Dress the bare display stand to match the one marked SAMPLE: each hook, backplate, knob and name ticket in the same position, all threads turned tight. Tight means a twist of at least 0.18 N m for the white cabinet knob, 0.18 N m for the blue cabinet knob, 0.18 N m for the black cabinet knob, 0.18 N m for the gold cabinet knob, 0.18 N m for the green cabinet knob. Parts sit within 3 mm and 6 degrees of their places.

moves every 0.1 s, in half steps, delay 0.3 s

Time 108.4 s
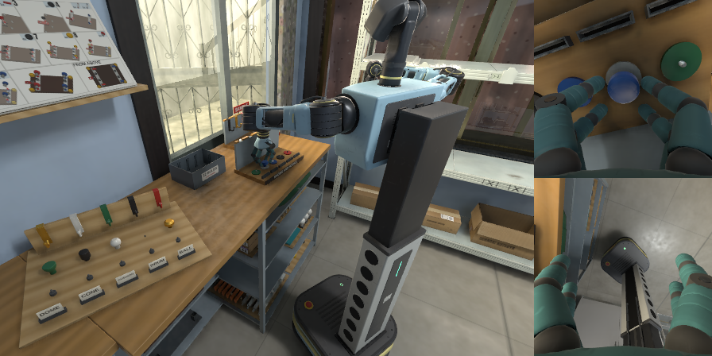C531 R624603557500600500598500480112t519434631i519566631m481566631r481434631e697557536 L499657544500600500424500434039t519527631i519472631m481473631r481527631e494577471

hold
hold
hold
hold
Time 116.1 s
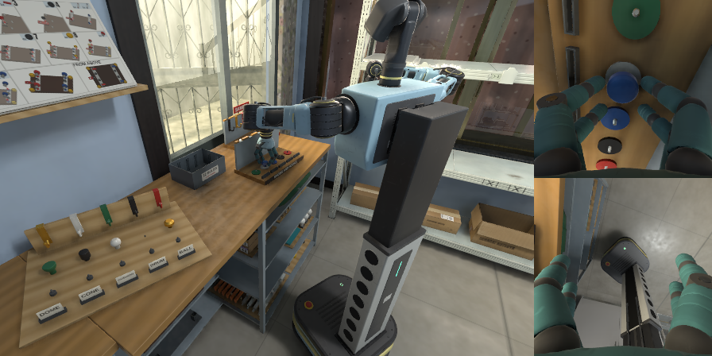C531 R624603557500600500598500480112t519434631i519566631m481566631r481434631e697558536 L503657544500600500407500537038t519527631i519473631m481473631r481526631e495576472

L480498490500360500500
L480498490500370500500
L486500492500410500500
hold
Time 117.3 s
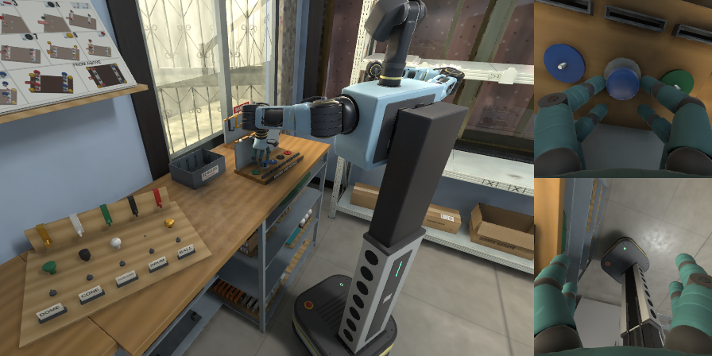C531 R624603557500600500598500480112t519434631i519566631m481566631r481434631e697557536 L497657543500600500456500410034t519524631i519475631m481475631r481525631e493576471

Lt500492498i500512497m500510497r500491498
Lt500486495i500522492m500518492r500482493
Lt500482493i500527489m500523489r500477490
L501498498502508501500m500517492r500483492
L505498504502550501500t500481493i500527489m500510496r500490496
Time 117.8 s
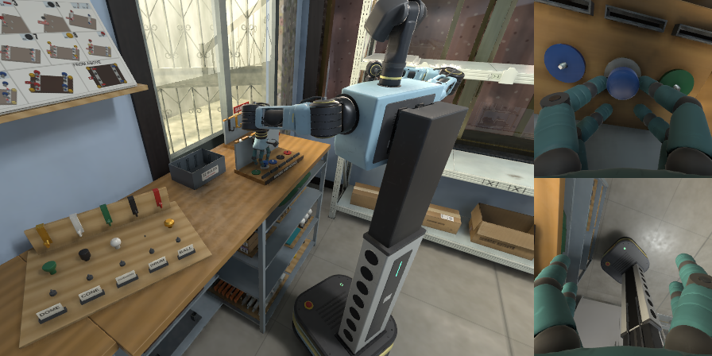C531 R624603557500600500598500480112t519434631i519566631m481566631r481434631e697557536 L498657543500600500456500410030t519523631i519477631m481480631r481520630e493576471

L509498510500596500500t500482494
L517498511500628500500m500508497r500492497
L520498510500638500500t500484494i500525490m500507497r500493497
L522498504500640500500t500485495i500523492m500505498r500495498
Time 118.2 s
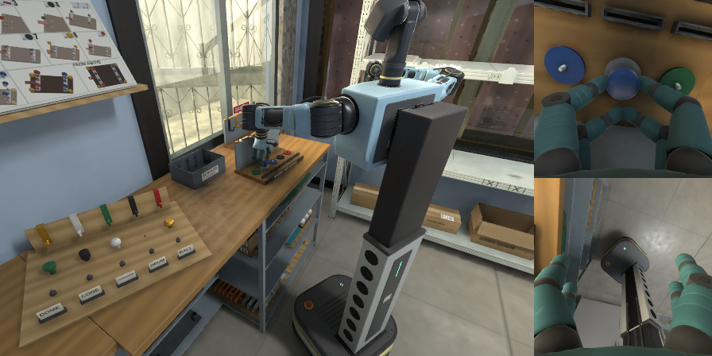C531 R624603557500600500598500480112t519434631i519566631m481566631r481434631e697557536 L498657543500600500448500415027t519521630i519478631m481495625r481506625e493576471

L524498498500640500500t500486496i500521493m500503499r500496499
L524498494500640500500t499487496i500520493m500502499r500497499
L523500489500642500500t499488496i500519493m500501499r500498499
L519500484500642500500t500488497i500517495m500501500r500499500
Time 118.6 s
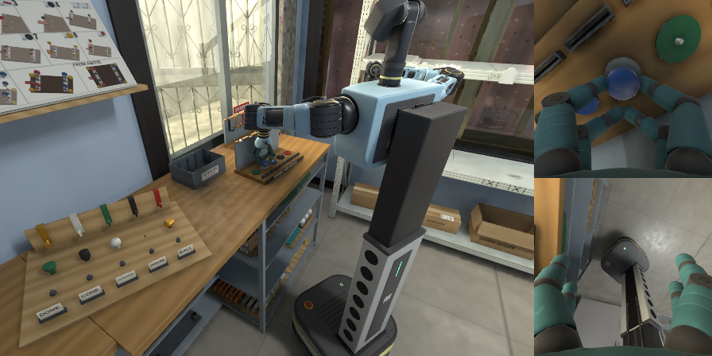C531 R624603558500600500598500480112t519434631i519566631m481566631r481434631e697557536 L501657546500600500402500480027t519521631i519478631m481495626r481507626e495577473

L516498480500640500500t500489497m500500501r500500499
L513500477500640500500i500516495
L507500475500640500500t500489497r500501500e489490489
L504500474500640500500t500490497i500514496m500499500r500501501
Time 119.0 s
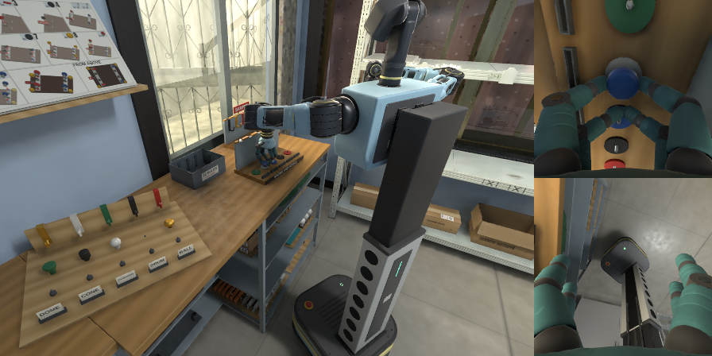C531 R624603557500600500598500480112t519434631i519566631m481566631r481434631e697558536 L505657545500600500423500563028t518522631i519478631m481494626r481507627e495577473

L497500473500640500500m500498500r500502501
L492500476500640500500t500491497i500513496
L488500476498640499500
L484500481498640499500t500490497i500514496m500501500r500499500
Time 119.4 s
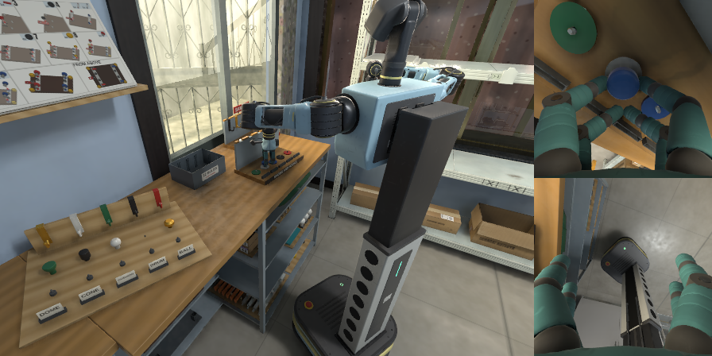C531 R624603557500600500598500480112t519434631i519566631m481566631r481434631e697557536 L507657541500600500499500600028t519522631i519478631m481493627r481508627e493575470

L480500484498642499500t500488497i500517495m500503499r500497499
L479500488500642500500t500486496i500520493m500505498r500495498
L477500493500640500500t500487496i500519493
L475500497500640500500t500488496i500518494m500502499r500498499
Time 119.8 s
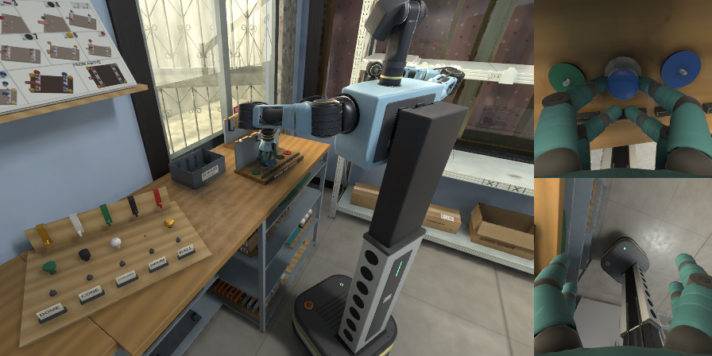C531 R624603557500600500598500480112t519434631i519566631m481566631r481434631e697557536 L505658537500600500577500564028t519522631i519478631m481491627r481510627e490574467

L477500504500640500500t500489497i500516495m500499500r500501500
L479500509500640500500t500490497i500515495
L482500513500642500500t499491498i500514496m500498501r500502501
L485500516500642500500
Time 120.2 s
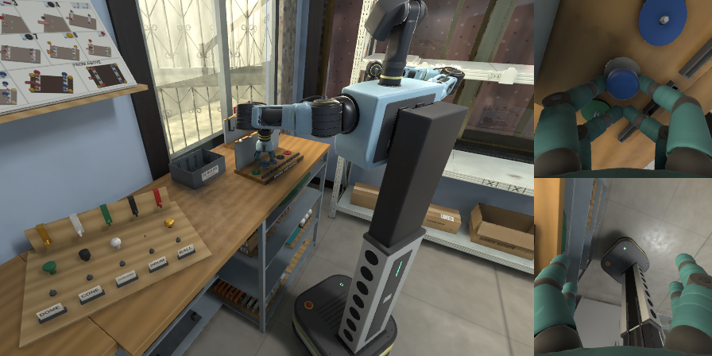C531 R624603557500600500598500480112t519434631i519566631m481566631r481434631e697557536 L501658536500600500598500482028t519521631i519478631m481494627r481507627e489574466

L491500518500634500500t500490497i500515495m500500501r500500501
L496500511500592500500
Lt500490497i500514496m500499500r500501500
Lt500491498i500513496
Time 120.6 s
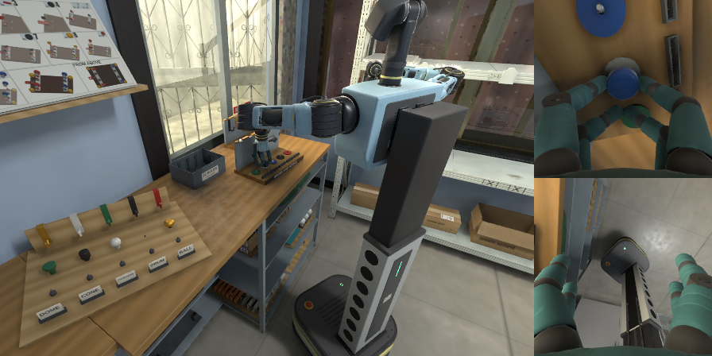C531 R624603557500600500598500480112t519434631i519566631m481566631r481434631e697557536 L498658538500600500548500412028t519522631i519478631m481492627r481509627e490575467

Lt500492498i500512497m500497501r500503501
hold
Lt500494498i500509497m500499500r500501500
Lt500498499i500503499m500501499r500499499
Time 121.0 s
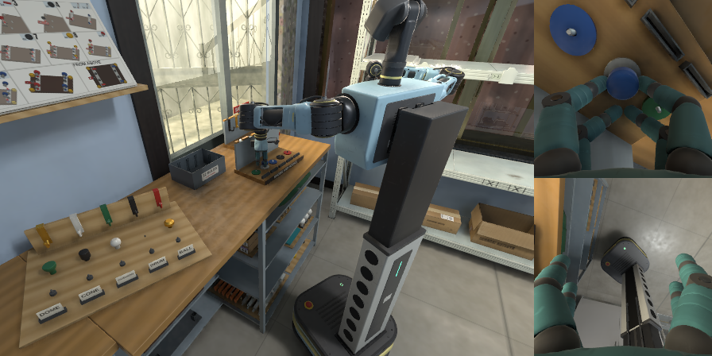C531 R624603557500600500598500480112t519434631i519566631m481566631r481434631e697557536 L497658540500600500510500401028t519522631i519477631m481492628r481509628e491575468

L501500498500496500500t500501500i500499500m500500499r500500499
L503500497500492500500t500503500i500497500m500498500r500502500
L506500496500480500500t500505500i500495500m500495500r500505500e502494505
L508500490500442500500t500506500i500494500m500487502r500512502
L509498486499402502500t500503500i500497500m500486503r500513503
L510498485500374500500i500500499
